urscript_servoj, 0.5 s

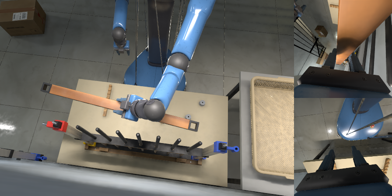R joints -5 -47 135 0 -92 0, 141 -210 788, -7 0 -100, -8 100 0, 54. L joints -16 57 67 52 -113 -51, 622 -102 1164, -20 -69 -70, 98 -12 -15, 40. Torso joints 671. Base. Camera 866 64 2010, -33 -6 -94, -13 99 -2
servoj([-0.0866, -0.8208, 2.3519, 0.0042, -1.6011, 0.0047]) # right
rq_move(109) # right
servoj([-0.2708, 0.9987, 1.1775, 0.9013, -1.9809, -0.8981]) # left
rq_move(147) # left
set_torso([0.671])
set_base([0.000, 0.000, 0.0000])

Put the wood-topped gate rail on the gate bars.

servoj([-0.0902, -0.8223, 2.3526, 0.0047, -1.5999, 0.0083]) # right
servoj([-0.2111, 1.3490, 0.8464, 0.8085, -1.9498, -0.9202]) # left
rq_move(174) # left
set_base([0.000, 0.000, 0.0003])
